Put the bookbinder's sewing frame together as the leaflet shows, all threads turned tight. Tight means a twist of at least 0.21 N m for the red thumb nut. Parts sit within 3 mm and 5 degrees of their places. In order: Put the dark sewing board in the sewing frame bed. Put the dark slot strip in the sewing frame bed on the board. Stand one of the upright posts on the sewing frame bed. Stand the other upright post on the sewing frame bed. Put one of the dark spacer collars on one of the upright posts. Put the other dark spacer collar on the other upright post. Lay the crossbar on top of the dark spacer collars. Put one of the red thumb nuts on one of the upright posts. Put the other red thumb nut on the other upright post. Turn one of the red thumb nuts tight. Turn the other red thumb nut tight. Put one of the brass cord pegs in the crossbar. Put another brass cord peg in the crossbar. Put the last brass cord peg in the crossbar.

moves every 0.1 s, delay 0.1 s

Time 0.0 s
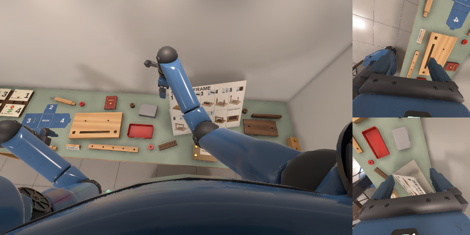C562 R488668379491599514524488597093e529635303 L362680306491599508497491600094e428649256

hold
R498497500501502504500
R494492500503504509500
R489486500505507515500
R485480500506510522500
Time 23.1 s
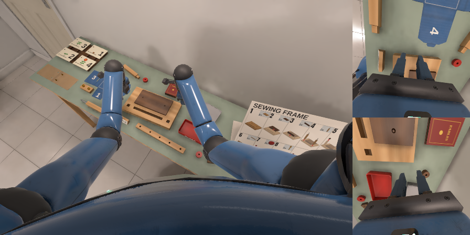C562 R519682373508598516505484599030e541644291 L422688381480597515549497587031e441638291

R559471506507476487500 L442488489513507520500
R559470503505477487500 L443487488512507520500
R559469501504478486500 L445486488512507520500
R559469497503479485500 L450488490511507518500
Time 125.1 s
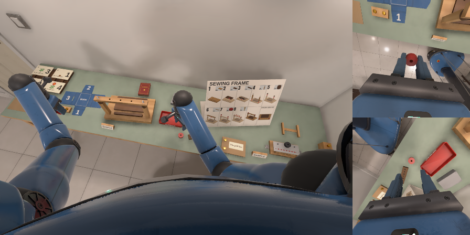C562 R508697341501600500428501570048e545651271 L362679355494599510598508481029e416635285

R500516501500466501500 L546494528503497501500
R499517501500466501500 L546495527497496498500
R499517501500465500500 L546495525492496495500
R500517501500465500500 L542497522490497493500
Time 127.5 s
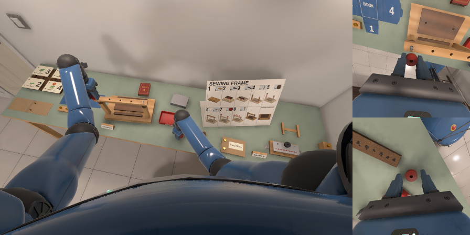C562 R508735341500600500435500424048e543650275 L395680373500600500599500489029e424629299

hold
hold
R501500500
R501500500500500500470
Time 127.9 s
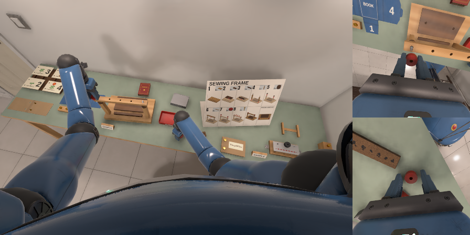C562 R508736341500600500435500424048e543650275 L395680373500600500599500489029e424629299

R500500500
hold
hold
hold
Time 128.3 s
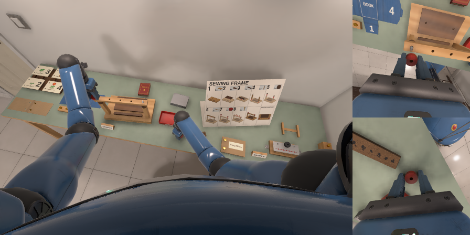C562 R508736341500600500435500424029e543650275 L395680373500600500599500489029e424629299

hold
R500497500
R500486500
R499473500500499500500
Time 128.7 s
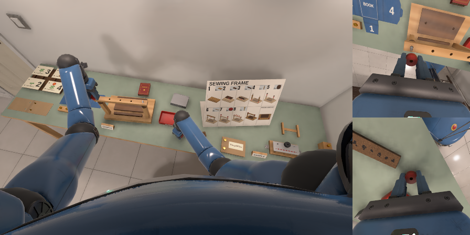C562 R508734341500600500435500424028e544650274 L395680373500600500599500489029e424629299

R497461501500496500500
R494453503500491500500
R488452505500482500500
R482454508500474500500
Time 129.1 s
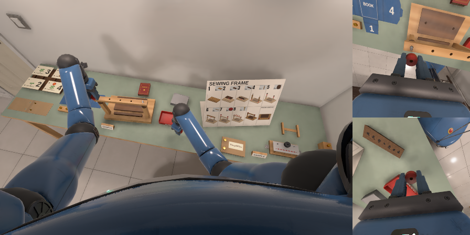C562 R505715343500600500448500415028e544650273 L395680373500600500599500489029e424629299

R478464511500468499500
R475474513500465499500
R474479513499464500500
R475481512499464500500
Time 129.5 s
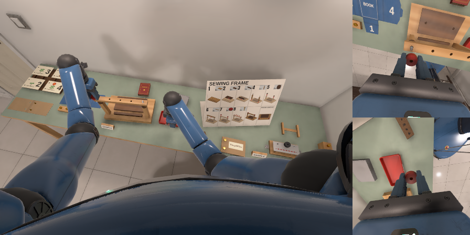C562 R495702348500600500496500400028e538647280 L395680373500600500599500489029e424629299

R474481512500463500500
R475481512501463501500
R475481512500463501500
R475481512500463500500
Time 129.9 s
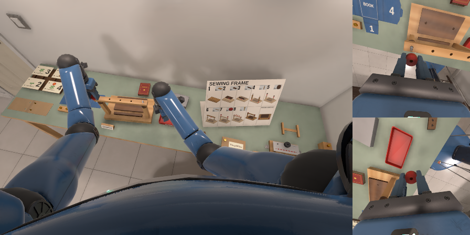C562 R484693353500600500551500414028e530643289 L395680373500600500599500489029e424629299

R474481512500464500500
R474481513500464500500
R475481513500463500500
R475481512501463500500
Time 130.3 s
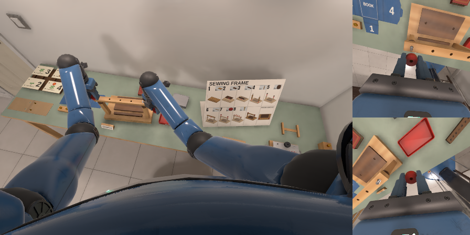C562 R472685359500600500589499454028e521635296 L395680373500600500599500489029e424629299

R475481512501463501500
R475481511500464501500
R477483510500466500500
R480488510500471500500
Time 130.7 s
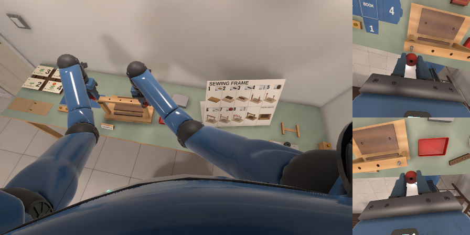C562 R461677364500600500600500507028e513627303 L395680373500600500599500489029e424629299

R488501506500482500500
R495511502500492500500
R499510500
R500503500
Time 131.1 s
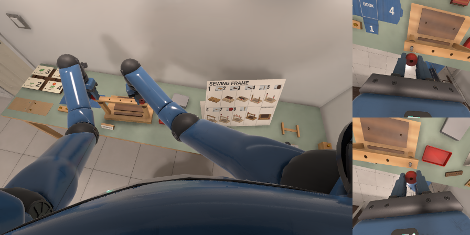C562 R458680366500600500597500524028e510623305 L395680373500600500599500489029e424629299

hold
hold
R498501509 L499501508501500499500
R497502516500499500500 L499502515
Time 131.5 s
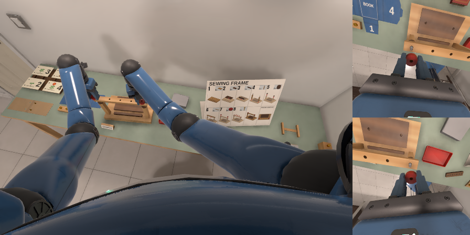C562 R458680368500600500597500524028e509622307 L395680374500600500599500489029e424628300

R497503514 L500503512
R499504507 L500504506
R500504502 L500504501
R501503499 L500503499
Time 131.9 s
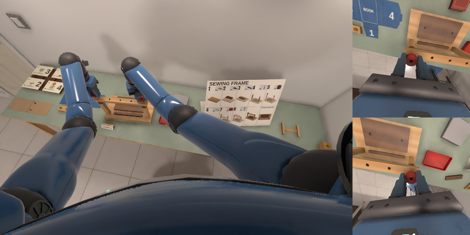C563 R457682371500600500597500525028e508618309 L395682377501600500599500489029e423625302

R501503498 L501504498
R500505499 L500505499
R500507500 L500507500
R500508501 L500508500
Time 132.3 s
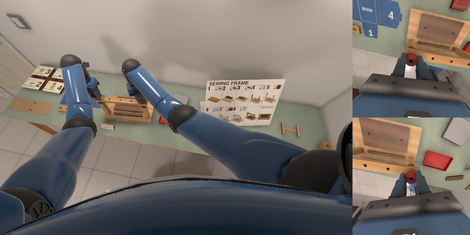C562 R457684371500600500597500525028e508618310 L395684378500600501599500489029e423625303

hold
R500501500
hold
L500501500
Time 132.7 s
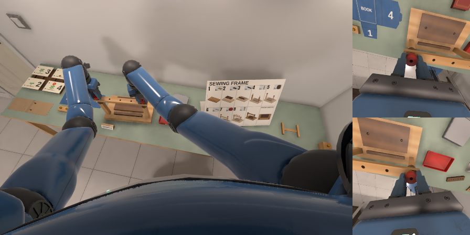C562 R457686371500600500597500525028e508617310 L395686378500600501599500489029e423625303

hold
hold
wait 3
R499501500
hold
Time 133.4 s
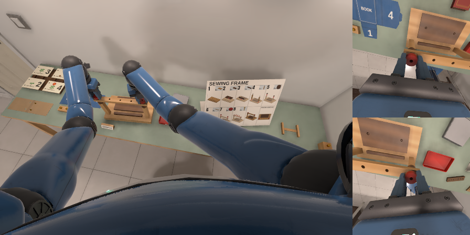C562 R457686371500600500597500525028e508617310 L395686378500600500599500489029e423625303

hold
hold
R500501500500524500500 L500501500500524500500
R500502500500548500500 L500501500500547500500
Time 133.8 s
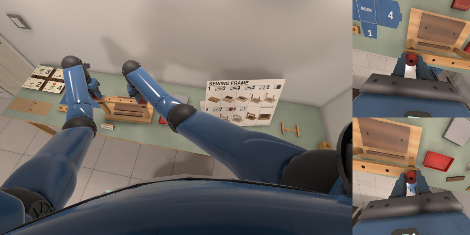C562 R457686371500600500599500511028e507617310 L395686378500600500597500475029e423625303

R500502500500556500500 L500501500501555500500
R500502500500556500500 L500501500500557500500
R501502500500556500500 L500501501500557500500
R501502500500557500500 L500501501500557500500
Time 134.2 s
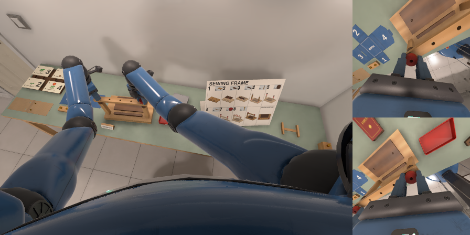C562 R457686371500600500574500432028e507617310 L395686378500600500545500411029e423625303

R500502500500557500500 L500501500500556500500
R500502500500556500500 L499501500500556499500
R500502500500556500500 L499501500500556499500
R500502500500557500500 L500501500500556500500
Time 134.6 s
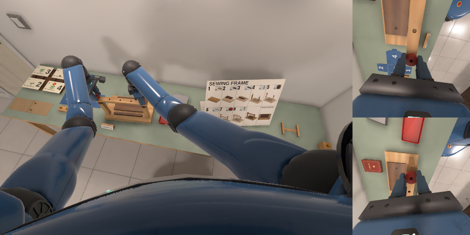C562 R457686371500600500497500400028e507617310 L394686378501600500462500408029e423625303

R500502500500557500500 L500501501500556500500
R500502500500556500500 L500501501500556500500
R500502500500557500500 L500501500500557500500
R500502500500557500500 L500501500500557500500
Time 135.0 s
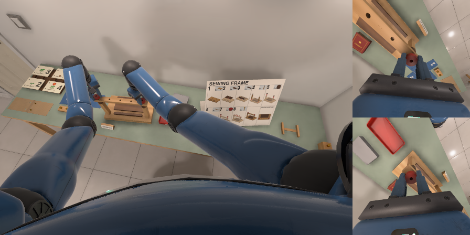C562 R457686371500600500422500437028e507617311 L395686378500600500405500468029e423625303

R500502500500556500500 L500501500500556500500
R500502500500556500500 L500501500500556500500
R500502500500557500500 L500501500500556500500
R500502500500557500500 L500501500500556500500
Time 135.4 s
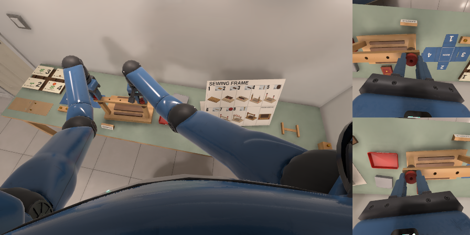C562 R457686371500600500402500518028e507617311 L395686378500600500414500551029e423625303

R500502500500556500500 L500501500500557500500
R500502500500556500500 L500501500500557500500
R500502500500557500500 L500501500500556500500
R500502500500557500500 L500501500500556500500
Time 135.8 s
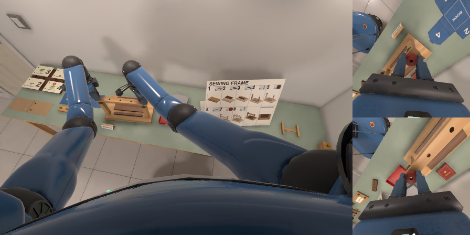C562 R457686371500600500449500586028e507617310 L395686378500600500482500598029e423625303

R500502500500557500500 L500501500500557500500
R500502500500557500500 L500501500500556500500
R500502500500556500500 L500501500500556500500
R500502500500552500511 L500501500500553500511
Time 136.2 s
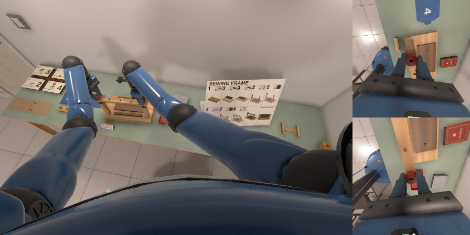C562 R457686371500600500531500595028e507617310 L395686378500600500563500578029e423625303

R500502500500533500500 L499501500500533500500
R500502500500512500500
hold
R500499501500496500500 L500500500500496500500
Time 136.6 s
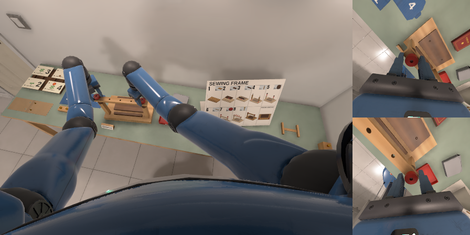C562 R457686371500600500558500582039e508617310 L395686377500600500583500556040e424625303

R500499500500476500500 L501499500500477500500
R500499499500456500500 L501499500500456500500
R500499499500447500500 L500499500500446500500
R500499500500445501500 L500499500500444500500
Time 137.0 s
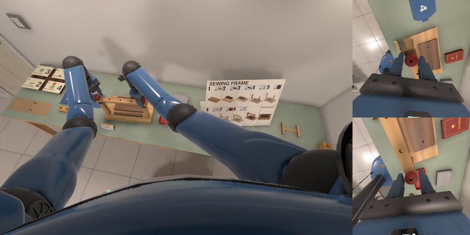C562 R457686371500600500506500600039e507617310 L395686378500600500540500592040e423625303

R500500500500444500500 L500499500500444500500
R500500500500444500500 L500500500500445500500
R500500499500444500500 L500500500500445500500
R501500499500445500500 L500500500500444500500
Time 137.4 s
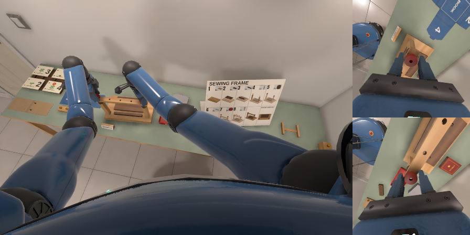C562 R457686371500600500429500570039e508617310 L395686378500600500458500591040e424625303

R501500499500445500500 L500499500500445500500
R500499500500445500500 L500499499500445499500
R500500500500444500500 L500499499500444499500
R500500500500444500500 L500500500499444500500
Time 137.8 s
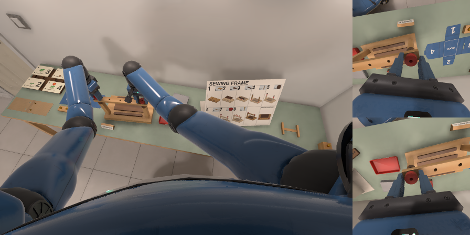C562 R457686371500600500400500493039e508617310 L395686378501600500404500529040e423625303

R501500499500445500500 L500500500499445500500
R501500500500445499500 L500500500500445500500
R501500500500445499500 L500500500500445500500
R500499500500444500500 L500499500500445500500
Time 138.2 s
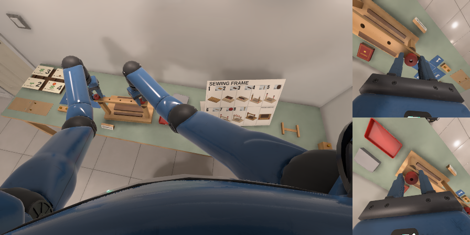C562 R457686371500600500438500421039e508617310 L395686378500600500415500448040e423624303

R500499500500444500500 L500499499500444500500
R500499500500445500500 L501500499500444500500
R500500499500445500500 L500500500500445500500
R500500500500445500500 L500499500500445500500
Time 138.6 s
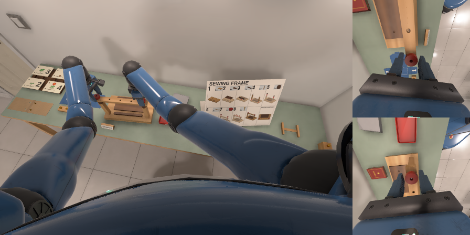C562 R457686371500600500518500402039e508617310 L395686378500600500483500401040e423625303

R500500500500445500500 L500499500500445499500
R500499500500444500500 L500500499500444499500
R500500500500444500500 L500500499500444500500
R500500500500445500500 L501500500499445500500
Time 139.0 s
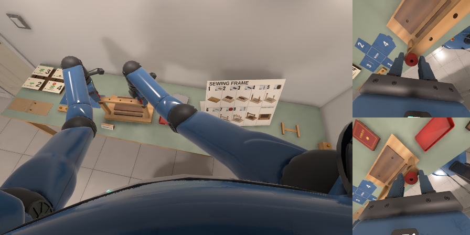C562 R457686371500600500586500449039e508617310 L395686377501600501563500422040e423625303

R500499500500445500500 L501500500499445500500
R500499500500448500479 L500499500500448500479
R500500500500468500500 L500499500500468500500
R500500499500489500500 L500500499500489500500
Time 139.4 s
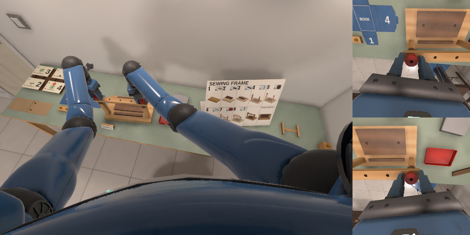C562 R457686371500600500599500515034e508617310 L395686378501600500598499480040e423625303

hold
hold
L500499500
hold
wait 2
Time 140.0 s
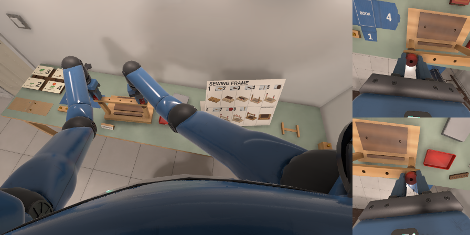C562 R457686371500600500599500517028e508617310 L395686378501600500598499482029e423625303

hold
R500499499
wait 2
R500498499500524500500 L500498499500524500500
R500498499500547500500 L500498499500547500500
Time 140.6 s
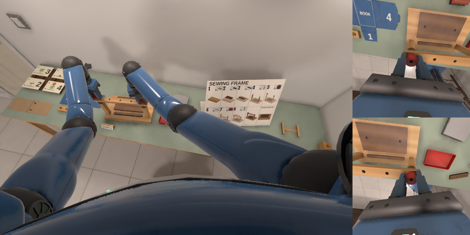C562 R457686371500600500600500502028e508617310 L395686377501600500594499467029e423625303

R501498499500554500500 L500498499501554500500
R501498499500555500500 L500498499501555500500
R501498499500556500500 L500498500501556500500
R500498499501556500500 L500498500501556500500
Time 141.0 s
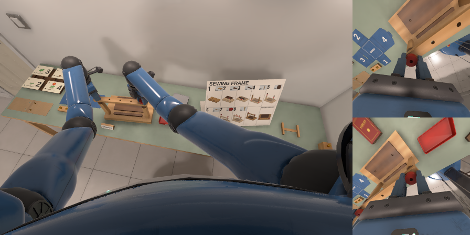C562 R457686371500600500569500428028e508617310 L395686377501600500539500408029e423625303

R500498499500556500500 L500498500501556501500
R500498499500555500500 L500498500501556501500
R500498500500555500500 L500498500501555500500
R500499499500556500500 L500498500501555500500
